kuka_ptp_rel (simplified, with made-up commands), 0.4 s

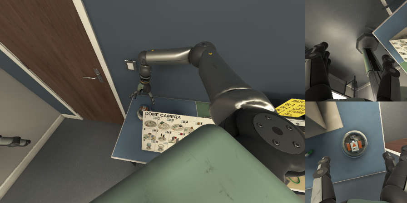R joints 91 39 -107 80 -73 16 92, 567 -235 169, -12 18 -98, 77 64 2, 126, tips 0 -76 145, 23 101 130, 0 74 146, -23 101 130. L joints 162 53 -133 128 -84 42 -118, 381 301 467, 0 0 -100, 0 -100 0, 126, tips 0 76 145, 23 -74 147, 0 -74 147, -23 -74 147. Torso joints 859. Base. Camera 120 -39 757, 53 -32 -78, -52 -86 0

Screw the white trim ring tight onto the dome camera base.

R: PTP_REL {A1 -0.22, A2 -0.14, A3 -0.33, A4 -0.10, A5 0.50, A6 -0.07, A7 0.07}
R: SET_ring({ring_x 0.0, ring_y 0.4, ring_z -1.3})
L: PTP_REL {A1 -0.51, A2 0.43, A3 -0.18, A4 0.63, A5 0.53, A6 -0.83, A7 0.59}
SET_torso({t1 6.1})
